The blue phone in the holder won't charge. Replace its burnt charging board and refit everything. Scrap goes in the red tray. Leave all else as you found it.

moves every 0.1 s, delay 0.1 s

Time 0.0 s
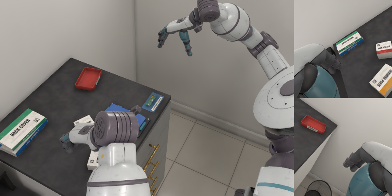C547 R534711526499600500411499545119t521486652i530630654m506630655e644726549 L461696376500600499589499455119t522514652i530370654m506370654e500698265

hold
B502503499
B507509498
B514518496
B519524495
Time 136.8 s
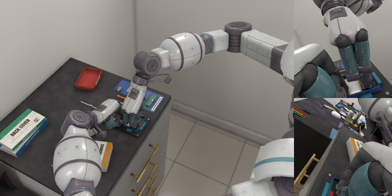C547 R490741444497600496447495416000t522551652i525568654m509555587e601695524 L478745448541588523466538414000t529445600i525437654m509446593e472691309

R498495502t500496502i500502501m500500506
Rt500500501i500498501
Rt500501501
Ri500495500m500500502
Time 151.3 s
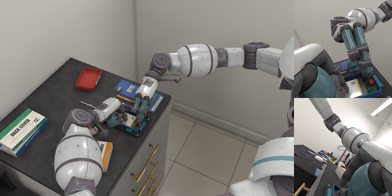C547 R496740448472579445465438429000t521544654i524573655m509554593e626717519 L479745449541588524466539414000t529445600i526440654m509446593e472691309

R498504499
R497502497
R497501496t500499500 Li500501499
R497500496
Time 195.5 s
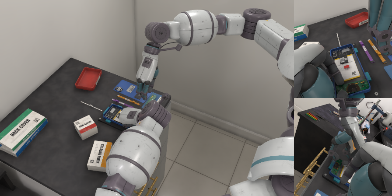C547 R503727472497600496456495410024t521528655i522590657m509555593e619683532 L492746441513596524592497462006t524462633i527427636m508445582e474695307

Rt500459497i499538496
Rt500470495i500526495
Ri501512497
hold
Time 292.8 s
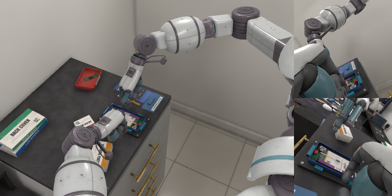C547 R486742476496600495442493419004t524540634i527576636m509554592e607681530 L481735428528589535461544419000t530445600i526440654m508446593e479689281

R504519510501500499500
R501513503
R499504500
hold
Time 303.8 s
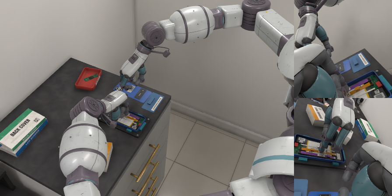C547 R488734489500600500417500444004t524541634i527576635m509555592e617672534 L480741455523594523458531415000t530445600i526440654m508446593e471688312

Li500501500
hold
hold
L493502503495502490500i500501500e498501518
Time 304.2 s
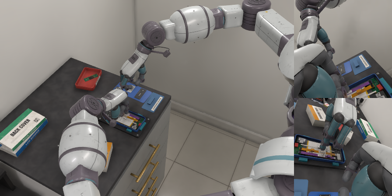C547 R488734489500600500417500444004t524541634i527576635m509555592e617672534 L480740455523594523458531415000t530445600i526440654m508446593e471687312

R501501498500499500500 L487504506490505480500
R501504490499495500500 L485505508489506477500
R503507478498490501500 L486505508490506479500
R506509466498485502500 L492503504494504487500
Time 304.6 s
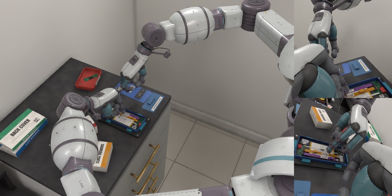C547 R489736484499600499422499438004t524541634i527576635m509555592e616674534 L475741457552585507461531414000t530445600i526440654m508446593e472691328

R506509458498482502500
R503508454498483502500e481510494 L501499499499500500500
R497507453498487502500e476508493
R491507457499491501500e473508491
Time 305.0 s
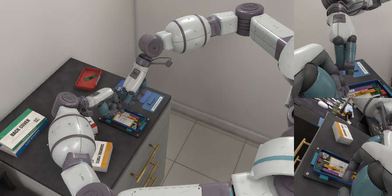C547 R490739467497600497437495422004t524541634i527576635m509555592e611678532 L475741457555583505461531413000t530445600i526440654m508446593e472692331

R487507463499495500500e473508491
R491509477499498500500
R498514491
R500512499
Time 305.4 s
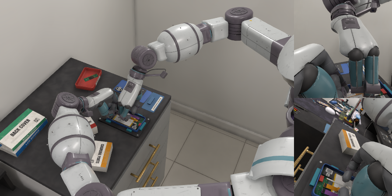C547 R486743453497600496443495418004t524541634i527576635m509555592e600682528 L475741457555583504461531413000t530445600i526440654m508446593e472692331

R501510500
R500506500
hold
hold
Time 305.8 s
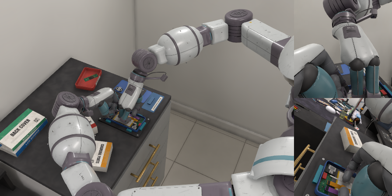C547 R486746454496600495443494418004t524541633i527576635m509555592e600683528 L475741457555583504461531413000t530445600i526440654m508446593e472692331

Rt500499500 L499500500
Rt500501500i500498500
Rt499504500i500495500
hold
Rt500504500i501495500
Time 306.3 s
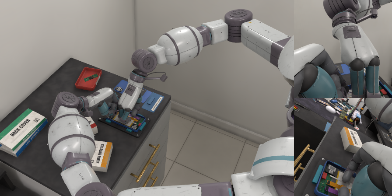C547 R486746453496600495443494418000t524544633i527573636m509555592e600683528 L475741457555583505461531413000t530445600i526440654m508446593e472692331

Rt500503500i500495500
Rt500503500i500495500
Rt500499500i500500499
Rt501502498i501497497m500500499
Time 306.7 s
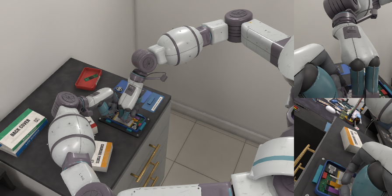C547 R486746453496600495443494418000t524546634i527569636m509555592e600683528 L475741457555583505461531413000t530445600i526440654m508446593e472692331

Rt501505497i501494496m500499496
Rt501507496i501493496
Rm500500496
Rt501508496i501492496m500500496
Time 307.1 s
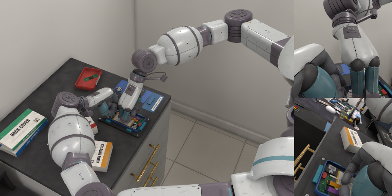C547 R486746453496600495443494418000t524546633i527569635m509554589e600683528 L475741457555583505461531413000t530445600i526440654m508446593e472692331

Rm500500496
Rm500500496
Rm500500496
hold
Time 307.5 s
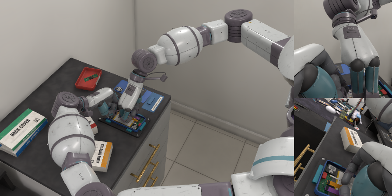C547 R486746453496600495443494418000t524546633i527569635m509554583e600683528 L475741457555583505461531413000t530445600i526440654m508446593e472692331

R500498500m500500497
R500497500
Rm500501498
hold
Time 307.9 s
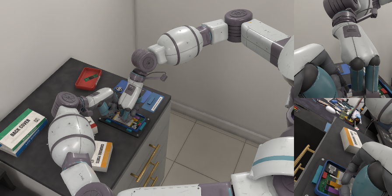C547 R486746453496600495443494418000t524546633i527569635m509554580e600683528 L475741457555583505461531413000t530445600i526440654m508446593e472692331

hold
R500501500
R500502500
hold
hold
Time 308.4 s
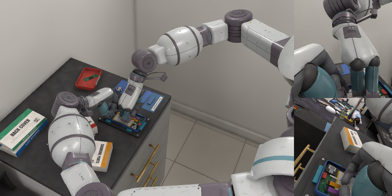C547 R486746453496600495443494418000t524545633i527568635m509555579e600683528 L475741457555583505461531413000t530445600i526440654m508446593e472692331

hold
Rt501504498i501496498
Rt500499500i500499500
Ri500501500
Rt500499500
Rt500498500i500502500
Rt500495500i499506500m500499506
Rt500496500i499506500m500498509
Rm500499509
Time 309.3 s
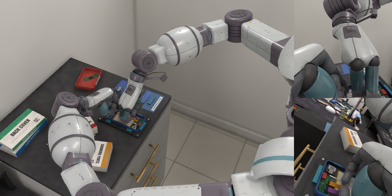C547 R486746453496600495443494418002t524541633i527574635m509554585e600683528 L475741457555583505461531413000t530445600i526440654m508446593e472692331

R500501500m499501507
hold
hold
Rm500500502
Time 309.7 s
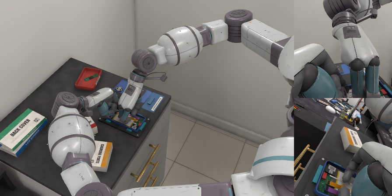C547 R486746453496600495443494418004t524541633i526576635m508554592e600683528 L475741457555583505461531413000t530445600i526440654m508446593e472692331

Rt501499501
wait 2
R500494501 L493492495e498492496
R501487502 L486485488501499502500
R504480507 L482482475503498509500
R507480511 L484487463505497515500e496484449
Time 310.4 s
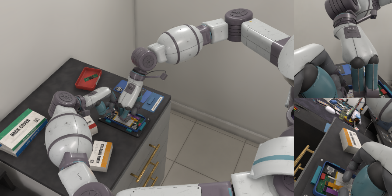C547 R486742454496600495443494418004t525540634i526576635m508554593e602681529 L471737454553585506461530413000t530445600i526440654m508446593e470688325

R507481512t499500500 L484485458507496518500e499481440
R505486509 L486486459507496518500e503484441
R503493505 L489490467506497515500e505489453
L492495477504498510500e505493468
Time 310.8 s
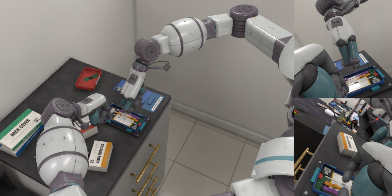C547 R489735459496600495443494418004t524540634i526576635m508554593e605678531 L463732437528595517458528414000t530445600i526440654m508446593e471681300

L495497490502499505500
R499501501
L500501500
hold
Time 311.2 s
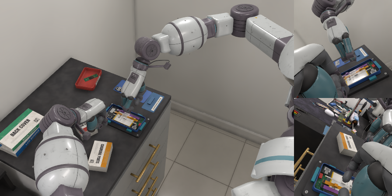C547 R489735459496600495443494418004t524540634i526576635m508554593e605678530 L461731433521596520457528414000t530445600i526440654m508446593e472680296

hold
L500500500
Rt500499501i499502502
Rt501492509i498513512
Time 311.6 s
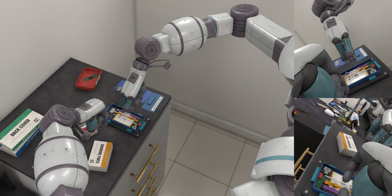C547 R489735459496600495443494418004t524540634i526576635m508554593e605678530 L461731432521596520457528414000t530445600i526440654m508446593e472680296

Rt501476519i496532519
Rt502456517i496544514
Rt500459509i498537504
Rt498472500
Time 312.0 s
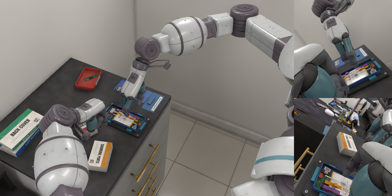C547 R489735459496600495443494418058t525507654i522616655m508554593e605678530 L461731433521596520457528414000t530445600i526440654m508446593e472680296

Rt496488498i500508498
Rt497494498
hold
Rt499498500
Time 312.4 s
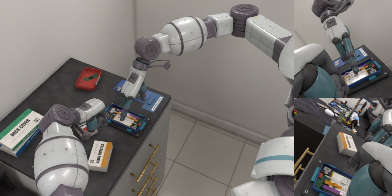C547 R489735459496600495443494418084t522488652i521629653m508554593e605678530 L461731433521596520457528414000t530445600i526440654m508446593e472680296

hold
hold
R495499510500499500500t500507502i500492502
R491499520t500510502i500489502
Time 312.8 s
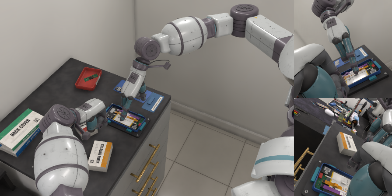C547 R488735459496600495443494418085t521486652i521629653m508554593e605678530 L461731433521596520457528414000t530445600i526440654m508446593e472680296

R487499526501499499500t500512501i500487501e494496499
R486498528501498499500t500512500i500489500e492496499
R484497530501498500500t500510500i500490500e492498498
R485499530t500510500i500490500e491499498
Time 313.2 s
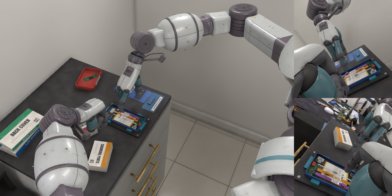C547 R484734469497600496444495417065t521499653i522614654m508554593e603677530 L461731433521596520457528414000t530445600i526440654m508446593e472680296

R485497530501499500500t500510500i500489500
R486498530502498499500t500511500i500489500
R485497530t500510500i500489500
R485498529501499499500t500510500i500490500
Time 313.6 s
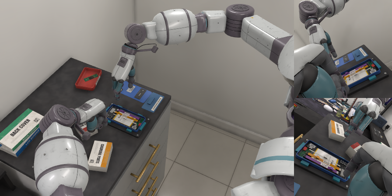C547 R477733483498600497447496416045t521512653i522601654m508554593e599677529 L461731433521596520457528414000t530445600i526440654m508446593e472680296

R485498530501499499500t500509500i501489500
R485497530502499500500t500509500i501489500e485495495
R487498525502499500500t500510500i501489500e487495495
R491499519501499500500t500510500i501489500e489497496
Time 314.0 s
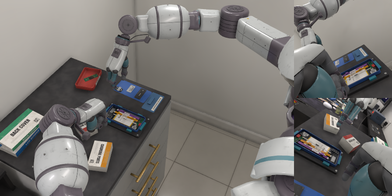C547 R470732497499600498448498414025t521525653i523586655m508554593e591676526 L461731433521596520457528414000t530445600i526440654m508446593e472680296

R495501510t500510500i501489501
Rt500511500i500496500
Rt500511500i500495500
Rt500503499i501494499m500500499
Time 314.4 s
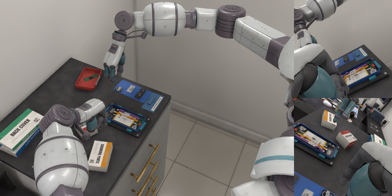C547 R468732501499600498449498414009t521536654i524576655m508554593e590676526 L461731433521596520457528414000t530445600i526440654m508446593e472680296

Rt500501500i500498500m501500500
Rt500502500m500500501
R500500500t501506499i501496499m500500499
Rt500501500i500501500m499500500
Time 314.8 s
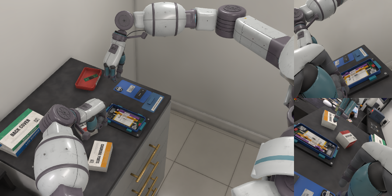C547 R468732501499600498449498414002t521541653i524573655m509554593e590676526 L461731433521596520457528414000t530445600i526440654m508446593e472680296

Rt500501500i500501500
Rm500500501
hold
hold
R500509500
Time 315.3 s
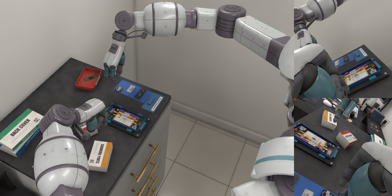C547 R468732501499600498449498414000t521543653i524573655m508554593e590676526 L461731433521596520457528414000t530445600i526440654m508446593e472680296

R500518500
R500522500
R499518500
R500511500
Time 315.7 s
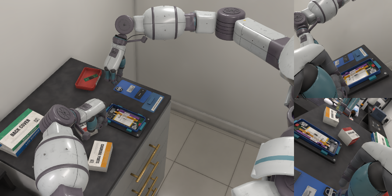C547 R468739501499600498449498414000t521543653i524573655m508554593e590680525 L461731433521596520457528414000t530445600i526440654m508446593e472680296

hold
R500499500
hold
R500501500
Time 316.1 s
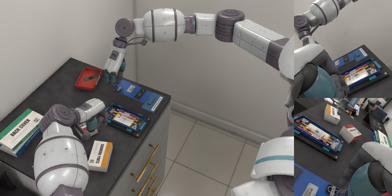C547 R468741501499600498449498414000t521543653i524573655m508554593e590680525 L461731433521596520457528414000t530445600i526440654m508446593e472680296

R503505498
R506510497
R505510498e504501502
R503507499
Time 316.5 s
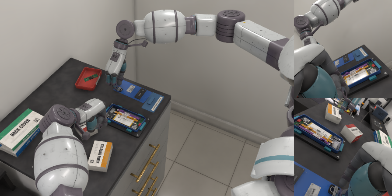C547 R470744500499600498449498414000t521543653i524573655m508554593e591681525 L461731433521596520457528414000t530445600i526440654m508446593e472680296

hold
hold
hold
hold
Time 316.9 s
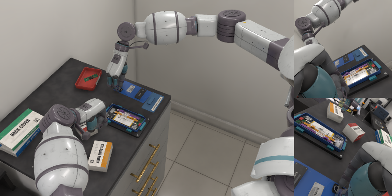C547 R470745500499600498449498414000t521543653i524573655m508554593e591681525 L461731433521596520457528414000t530445600i526440654m508446593e472680296

Rt500504500i500497500
Rt500505500i500496500
Rt500505500i501495500
Rt500505500i501495500
Rt500501499i500499499
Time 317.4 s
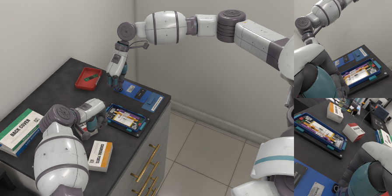C547 R470745500499600498449498414000t522548653i525569655m508554593e591681525 L461731433521596520457528414000t530445600i526440654m508446593e472680296

Rt500503498i500497498m500500497
Rm500499496
hold
Rm500500496
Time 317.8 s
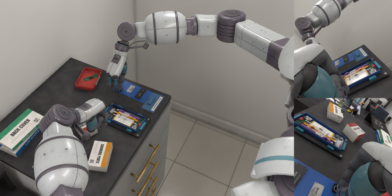C547 R470745500499600498449498414000t521549652i525568654m508554590e591681525 L461731433521596520457528414000t530445600i526440654m508446593e472680296

Ri500498500m500500496
Rt500502500i500498500m500500496
Rt500499501i500501501m500500506
Rt500502501i500498501
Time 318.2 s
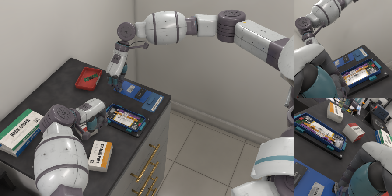C547 R470745500499600498449498414000t521549652i525567654m508554586e591681525 L461731433521596520457528414000t530445600i526440654m508446593e472680296

Rt500499500i500499500m500501506
Rt501504499i501495498m500501500
Rt500506499i501493498m500500496
Rt500506500i500499500
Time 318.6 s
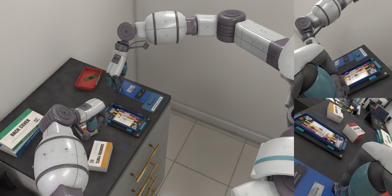C547 R470745500499600498449498414000t521548653i525563655m508554592e591681525 L461731433521596520457528414000t530445600i526440654m508446593e472680296

Rt500505499m500500498
Rt500503499i500501500m500500501
Rm500500503
hold
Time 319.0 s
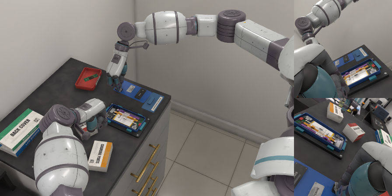C547 R470745500499600498449498414000t521549654i525565655m508554590e591681525 L461731433521596520457528414000t530445600i526440654m508446593e472680296

Rt500502499
Rm500500501
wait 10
Ri500502500
hold
hold
hold
hold
hold
hold
Rt500502499
hold
hold
Rt500504499i500502500
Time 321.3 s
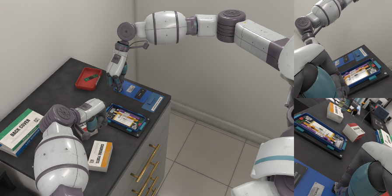C547 R470745500499600498449498414000t521547653i526563655m508554592e591681525 L461731433521596520457528414000t530445600i526440654m508446593e472680296

Rm500500499
hold
Rt500503499
hold
hold
hold
hold
Rm500500499
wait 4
Ri500503501
hold
Ri500502500
Rt500504498i501498499m500500498
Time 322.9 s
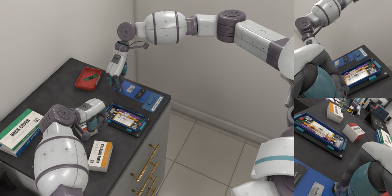C547 R470745500499600498449498414000t521548653i526566656m508554591e591681525 L461731433521596520457528414000t530445600i526440654m508446593e472680296

Rt500502499i500500499m500500499
Rt500498500i499506501m500500501
Rt500493500i498515502m500500503
Rt500492500i499514501m500500503
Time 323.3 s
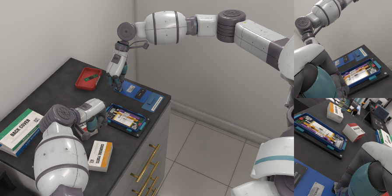C547 R470745500499600498449498414000t520545653i526566655m508554591e591681525 L461731433521596520457528414000t530445600i526440654m508446593e472680296

Rt500495500i499511500
Ri499503498
hold
Rt501501500
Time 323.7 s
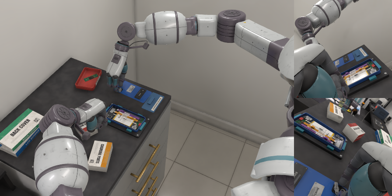C547 R470745500499600498449498414003t521541653i524575655m508554593e591681525 L461731433521596520457528414000t530445600i526440654m508446593e472680296

Ri500499500
hold
Rt500501500
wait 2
R500498500500499500500t500501500i500499500
R500495500500497500500
R498494500500491500500
R497495500500483500500
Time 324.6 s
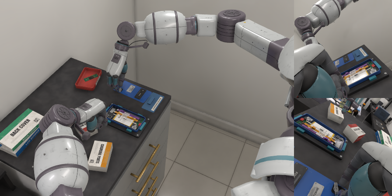C547 R470744500499600498451498413001t521542653i524574655m508554593e591681525 L461731433521596520457528414000t530445600i526440654m508446593e472680296

R496496500500479500500
R497496500500479499500
R498496500500485499500
R499498499500493499500
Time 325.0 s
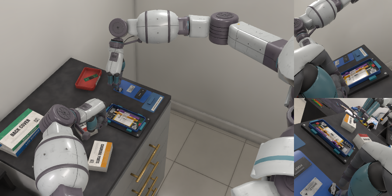C547 R469742500499600498477497403001t521542653i524573655m508554593e581681521 L461731433521596520457528414000t530445600i526440654m508446593e472680296

hold
R500500500
hold
R503503499501499500500e502497502
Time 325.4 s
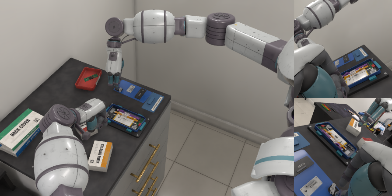C547 R469741500500600497483497402001t521543653i524573655m508554593e579681519 L461731433521596520457528414000t530445600i526440654m508446593e472680296

R508508497502497500500
R508510497502496500500
R505509499
R501505500
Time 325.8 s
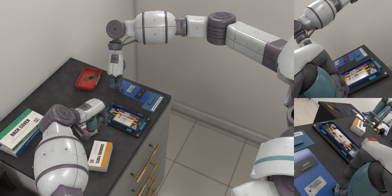C547 R471744499500600500487500401001t521543653i524573655m508554593e580681520 L461731433521596520457528414000t530445600i526440654m508446593e472680296

R500503500
hold
hold
R500501501
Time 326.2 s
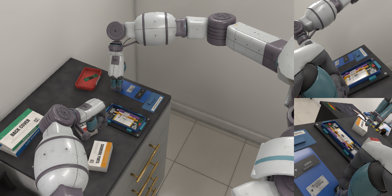C547 R472745499500600500487500401001t521542653i524573655m508554593e580682520 L461731433521596520457528414000t530445600i526440654m508446593e472680296

hold
Ri499501500
hold
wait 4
R501502500501499500500t500503500i500496500
